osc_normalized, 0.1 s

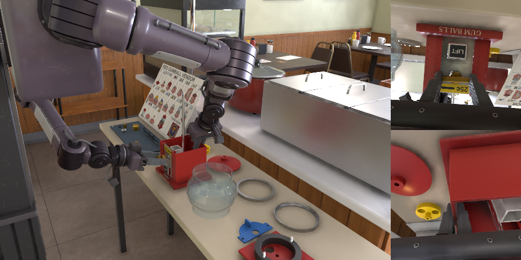R 484 72 100, 0 47 -88, -100 0 0, 4. L 335 72 92, 95 0 -31, 0 100 -1, 43. Base. Camera -65 -845 618, 47 79 -39, 86 -50 1

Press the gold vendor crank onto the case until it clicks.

[0.000, 0.000, 0.000, 0.000, 0.000, 0.000, 1.00, 0.018, 0.000, 0.000, 0.000, 0.000, 0.000, 0.40, 0.000, 0.000, 0.000]
